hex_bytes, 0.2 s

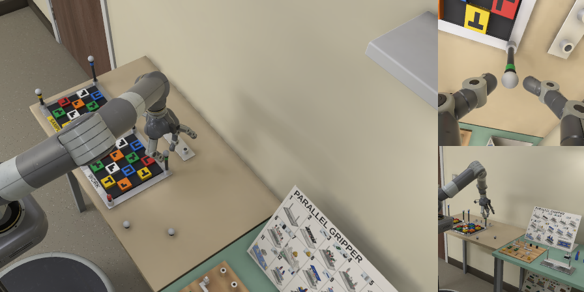R -108 1341 999, 13 99 -11, 61 1 79, 33, tips 0 -30 175, 30 108 169, 0 26 178, -30 108 170. Base. Camera 1476, 4 79 61, 100 -5 0

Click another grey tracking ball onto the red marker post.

800800800800800800C6E80080F8078008737A48008008008008737A9800800800
